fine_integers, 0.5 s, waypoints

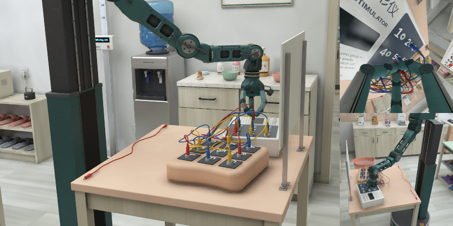R 546 184 124, 19 -62 -76, 27 -71 65, 3, tips 0 -5 147, 10 6 150, -10 6 150. Base. Camera 910 -1449 552, -39 89 -24, 92 39 -4
54642,18393,12359,24046,4140,1078,286,0,-524,14708,1033,596,14993,-1041,601,14976,0,0,0

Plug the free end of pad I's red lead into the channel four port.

54601,18409,11767,24029,4246,1116,0,0,-434,14661,-62,-1,14294,17,25,14324,14,1,0
